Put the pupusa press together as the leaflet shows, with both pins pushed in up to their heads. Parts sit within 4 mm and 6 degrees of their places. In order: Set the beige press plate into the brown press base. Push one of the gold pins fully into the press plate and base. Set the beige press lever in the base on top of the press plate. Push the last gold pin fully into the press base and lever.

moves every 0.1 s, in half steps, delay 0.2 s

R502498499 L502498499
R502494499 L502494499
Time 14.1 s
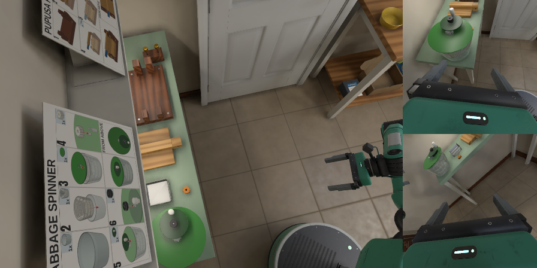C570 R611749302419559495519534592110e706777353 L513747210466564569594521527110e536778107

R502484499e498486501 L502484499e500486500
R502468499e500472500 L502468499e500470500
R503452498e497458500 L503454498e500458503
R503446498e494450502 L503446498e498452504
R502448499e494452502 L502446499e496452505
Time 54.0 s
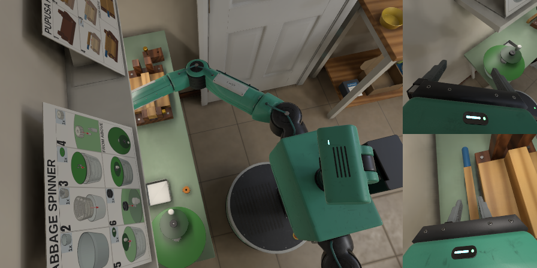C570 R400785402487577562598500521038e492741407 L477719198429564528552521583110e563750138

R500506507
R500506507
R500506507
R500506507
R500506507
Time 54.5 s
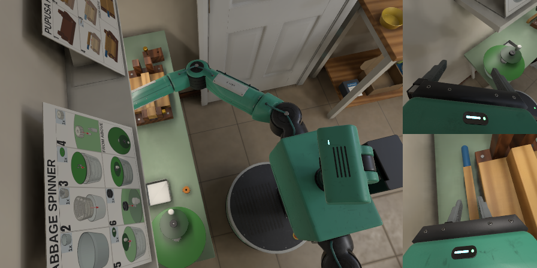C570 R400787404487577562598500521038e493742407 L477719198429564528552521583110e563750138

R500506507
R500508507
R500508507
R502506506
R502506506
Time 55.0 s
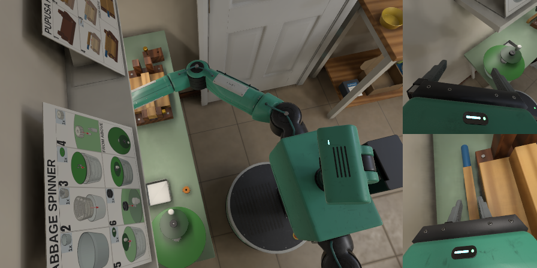C570 R399790406487577562598500521038e493743407 L477719198429564528552521583110e563750138

R500506507
R500506507
R500506507
R500506507
R500506507
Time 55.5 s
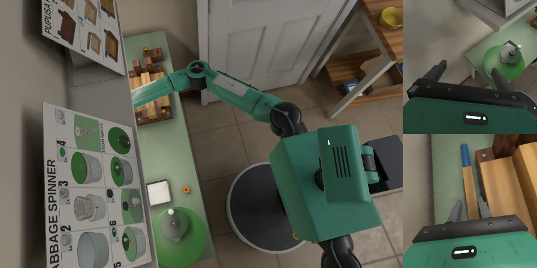C570 R399792408487577562598500521038e493744408 L477719198429564528552521583110e563750138

R500506507
R500506507
R502508506
R502508506
R500506507
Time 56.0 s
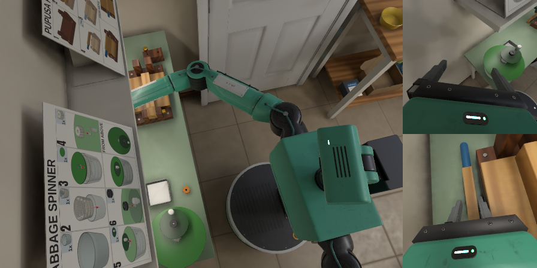C570 R399794410487577562598500521038e493745408 L477719198429564528552521583110e563750138

R500506507
hold
hold
R503496500500500500462
hold
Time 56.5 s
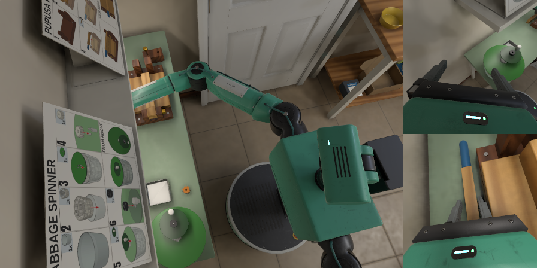C570 R398797411487577562598500521038e494745408 L477719198429564528552521583110e563750138

hold
hold
hold
hold
R500482500497498502500
R499468498495492506500
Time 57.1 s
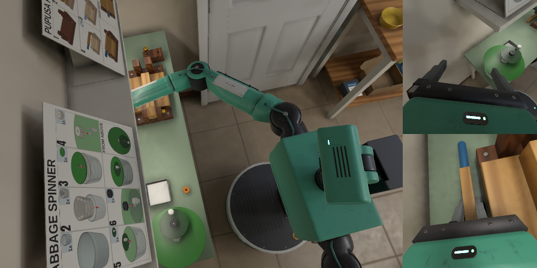C570 R398797411487577562598500521025e494745408 L477719198429564528552521583110e563750138

R493460498491486517500
R490458497485480527500
R492450496482476536500e551482559
R494442495482472542500
R505430494485464539500
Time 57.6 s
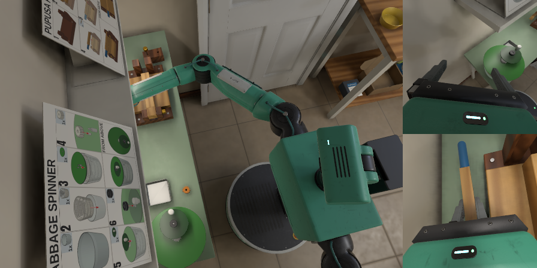C570 R396788411469579553594516531025e499743415 L477719198429564528552521583110e563750138

R517422492491454537500
R527420489500450530500
R534424489507448525500
R539434488511446521500
R540446487516444518500
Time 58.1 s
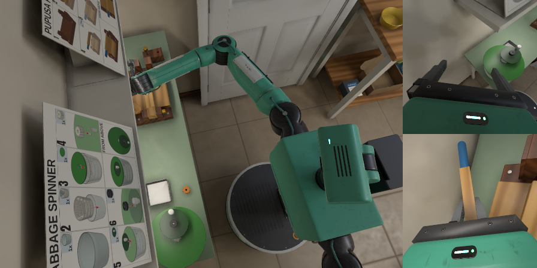C570 R399770409430566527566546560025e520737434 L477719198429564528552521583110e564749138

R540460487519446515500
R539470485521446514500
R538480484523446513500
R536488485523448513500
R533496484523448510500
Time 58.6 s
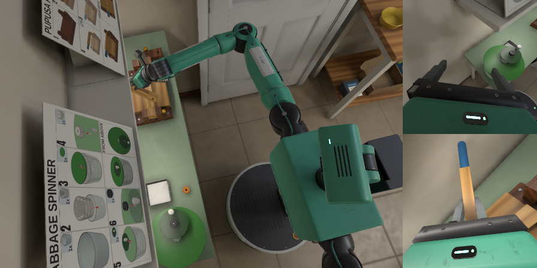C570 R409759405414552496520541589025e541731444 L477719198429564528552521583110e564749138

R532498486522450509500
R531498484522452509500
R529500485520454510500
R531500484520450510500
R532500486522448509500
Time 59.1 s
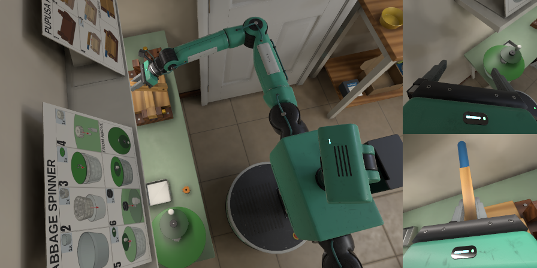C570 R418758401419548467474522594025e551727447 L477719198429564528552521583110e564749138

R535498483520446507500
R535500483520444507500
R533502484520442507500
R533504484519442505500
R533506487518444504500
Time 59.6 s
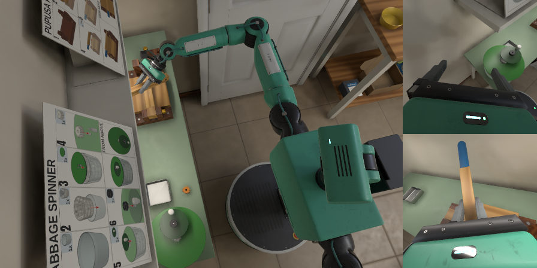C570 R426759398438551440432502573025e552727447 L477719198429564528552521583110e564749138

R534508489520444503500
R533512490520444503500
R531516494518446501500
R529520495519446498500
R528522496519444495500e437510478
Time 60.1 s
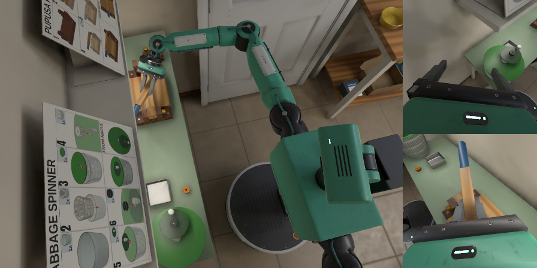C570 R434762395472561426404490528025e544729445 L477719198429564528552521583110e564749138

R524526499520446493500e432510471
R518530504518448491500e429510466
R515530506517454489500e433510466
R509524508514462492500e440504468
R506516511509472495500e458506475
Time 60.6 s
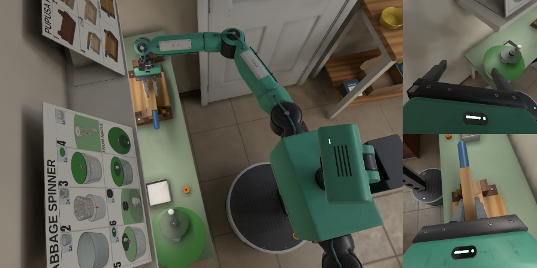C570 R440769395508572431402494482025e528732439 L477719198429564528552521583110e564749138

R503510513503484498500
R501506512502494499500
R500502507
R501500502
R503498500
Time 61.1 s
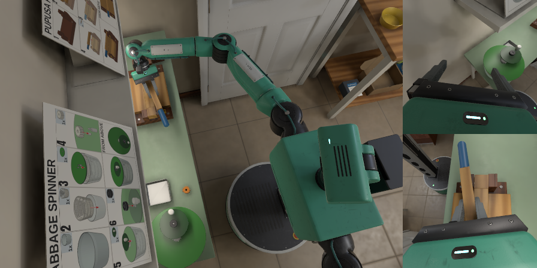C570 R440774399526575440408500460025e520734434 L477719198429564528552521583110e564749138

hold
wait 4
R503494500501500502500
R505494504
R506494508
R505498509
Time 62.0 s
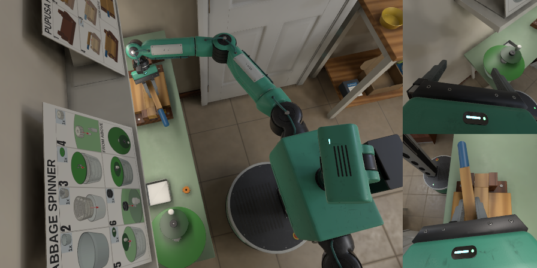C570 R440774399526576440408500460025e520734434 L477719198429564528552521583110e564749138

R505498509
R505498509
R500498507500504500500
R495498504500508500500
R491496502500510500500
